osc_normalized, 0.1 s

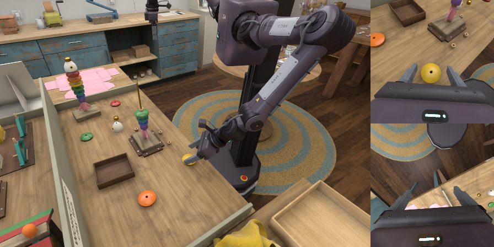R 460 -219 308, 1 -1 -100, -1 100 -1, 110. L 349 464 42, 66 -24 -71, -34 -94 0, 76. Camera 434 1018 626, -10 -78 -61, -99 12 0

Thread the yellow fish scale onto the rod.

[0.000, 0.000, 0.000, 0.000, 0.000, 0.000, -1.00, -0.001, 0.001, -0.024, 0.000, 0.000, 0.000, -0.38]
